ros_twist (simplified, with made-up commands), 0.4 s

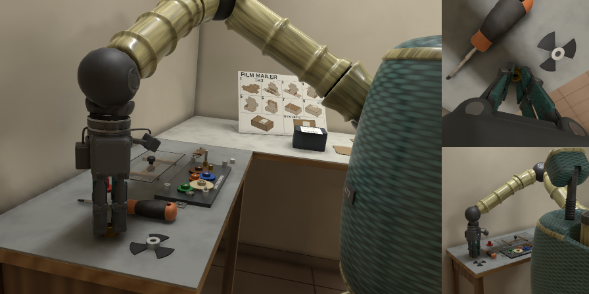R 613 113 27, 0 -1 -100, -46 89 -1, 16. Base. Camera 405 589 293, 7 -97 -25, -99 -9 9

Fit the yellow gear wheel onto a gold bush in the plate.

twist: {linear: {x: 0.000, y: 0.000, z: 0.052}, angular: {x: 0.00, y: 0.00, z: -0.02}}
gripper: {position: 0.000}
cmd_vel: {linear: {x: 0.000, y: 0.000}, angular: {z: 0.000}}
